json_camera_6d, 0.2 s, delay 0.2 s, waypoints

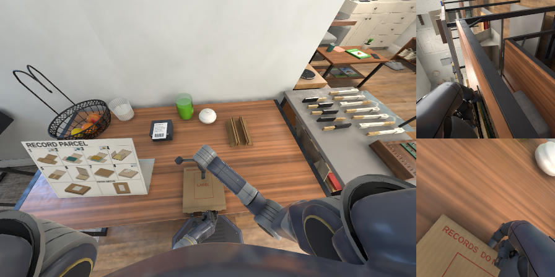R -29 168 708, 2 81 58, -7 -58 81, 43, tips 15 7 119, 15 88 119, 6 43 74, -10 40 66, -22 39 59. L -16 331 625, -6 -39 92, -100 7 -4, 72, tips 15 12 123, 15 -107 123, 6 -44 74, -10 -40 67, -21 -39 60. Base. Camera 711, 0 -57 -82
{"right": {"position": [-0.029, 0.168, 0.708], "rotation": [-0.998, 0.055, -0.041, -0.066, -0.582, 0.810], "gripper": 0.043, "thumb": [0.015, 0.007, 0.119], "index": [0.015, 0.088, 0.119], "middle": [0.006, 0.043, 0.074], "ring": [-0.010, 0.040, 0.066], "little": [-0.022, 0.039, 0.059]}, "left": {"position": [-0.016, 0.331, 0.625], "rotation": [0.043, 0.917, 0.397, -0.997, 0.065, -0.041], "gripper": 0.072, "thumb": [0.015, 0.012, 0.123], "index": [0.015, -0.107, 0.123], "middle": [0.006, -0.044, 0.074], "ring": [-0.010, -0.040, 0.067], "little": [-0.021, -0.039, 0.060]}, "base": [0.000, 0.000, 0.000]}

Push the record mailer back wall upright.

{"right": {"position": [-0.030, 0.171, 0.709], "rotation": [-0.997, 0.061, -0.043, -0.071, -0.588, 0.806], "gripper": 0.028, "thumb": [0.015, 0.007, 0.118], "index": [0.017, 0.075, 0.119], "middle": [0.006, 0.043, 0.074], "ring": [-0.010, 0.040, 0.067], "little": [-0.021, 0.039, 0.060]}, "left": {"position": [-0.016, 0.329, 0.628], "rotation": [0.048, 0.918, 0.393, -0.997, 0.068, -0.036], "gripper": 0.058, "thumb": [0.018, 0.009, 0.124], "index": [0.016, -0.103, 0.124], "middle": [0.006, -0.044, 0.074], "ring": [-0.010, -0.040, 0.067], "little": [-0.021, -0.039, 0.060]}, "base": [0.001, 0.000, 0.000]}
